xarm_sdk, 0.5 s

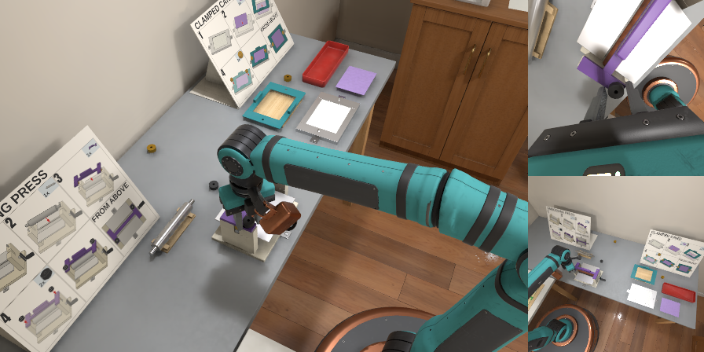R 504 -29 927, 0 0 -100, -64 -77 0, 34. Camera 176 519 1795, 31 -59 -75, -89 -46 -1
arm.set_servo_cartesian([503.6, -28.8, 926.6, -180.0, 0.0, -39.9])
arm.set_gripper_position(265)

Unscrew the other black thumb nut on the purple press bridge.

arm.set_servo_cartesian([504.2, -28.7, 926.5, -180.2, -0.1, -111.5])
